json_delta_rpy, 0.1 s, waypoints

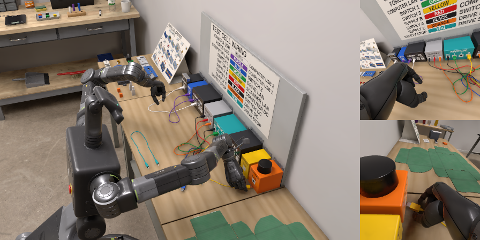R 657 -157 18, 42 -15 -89, -33 -94 0, 15, tips 15 27 124, 15 69 126, 7 44 74, -10 40 66, -21 39 60. L 420 317 240, 13 -22 -97, -87 -50 0, 12, tips 14 -28 124, 15 -66 126, 7 -43 74, -10 -40 66, -21 -39 59. Base. Camera 5 -1066 1183, 28 75 -59, 94 -35 0

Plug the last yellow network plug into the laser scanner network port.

{"right": {"position": {"x": 0.8, "y": -0.2, "z": -5.4}, "rotation": {"roll": 0.0, "pitch": -0.1, "yaw": 0.0}, "thumb": {"thumb_x": -0.1, "thumb_y": 0.1, "thumb_z": 0.0}, "index": {"index_x": -0.2, "index_y": 0.2, "index_z": 0.0}, "middle": {"middle_x": 0.1, "middle_y": 0.0, "middle_z": -0.9}, "little": {"little_x": 0.3, "little_y": 0.3, "little_z": -0.1}}, "left": {"position": {"x": 0.2, "y": -0.1, "z": -0.1}, "rotation": {"roll": -0.3, "pitch": 0.0, "yaw": 0.1}, "grip": 0.11, "thumb": {"thumb_x": 0.1, "thumb_y": 0.1, "thumb_z": 0.0}, "index": {"index_x": -0.2, "index_y": -0.4, "index_z": -0.6}, "middle": {"middle_x": -0.1, "middle_y": -0.2, "middle_z": 0.1}, "ring": {"ring_x": -0.1, "ring_y": 0.1, "ring_z": 0.0}, "little": {"little_x": -0.2, "little_y": 0.2, "little_z": -0.9}}, "base": {"forward": 0.5, "left": 0.0, "turn_left": 0.0}}
